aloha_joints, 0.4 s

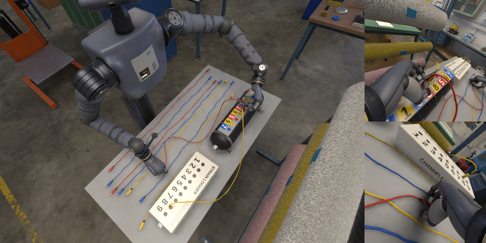R joints -33 13 -2 122 1 -51 11, 326 -247 -3, 2 -3 -100, 100 0 2, 0, tips 18 35 106, 19 56 108, 6 45 62, -10 43 55, -23 42 51. L joints 48 62 -70 82 145 -47 -26, 515 236 181, -31 -76 -57, -93 38 -1, 1, tips 18 -35 107, 19 -57 108, 7 -45 62, -11 -43 56, -22 -42 51. Torso joints 818. Base. Camera 661 -359 978, -38 37 -85, 78 63 -8
[0.843, 1.084, -1.224, 1.424, 2.539, -0.817, -0.450, 0.01, 0.018, -0.035, 0.107, 0.019, -0.057, 0.108, 0.007, -0.045, 0.062, -0.011, -0.043, 0.056, -0.022, -0.042, 0.051, -0.578, 0.221, -0.030, 2.137, 0.021, -0.888, 0.184, 0.00, 0.018, 0.035, 0.106, 0.019, 0.056, 0.108, 0.006, 0.045, 0.062, -0.010, 0.043, 0.055, -0.023, 0.042, 0.051, 0.818, 0.000, 0.000, 0.000]

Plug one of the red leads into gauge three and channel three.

[0.842, 1.084, -1.226, 1.421, 2.536, -0.818, -0.449, 0.00, 0.020, -0.057, 0.092, 0.023, -0.037, 0.093, 0.007, -0.045, 0.062, -0.011, -0.044, 0.055, -0.022, -0.042, 0.051, -0.575, 0.220, -0.031, 2.133, 0.020, -0.890, 0.184, 0.07, 0.018, 0.030, 0.107, 0.018, 0.060, 0.108, 0.006, 0.045, 0.062, -0.010, 0.043, 0.055, -0.022, 0.042, 0.051, 0.818, 0.000, 0.000, 0.000]
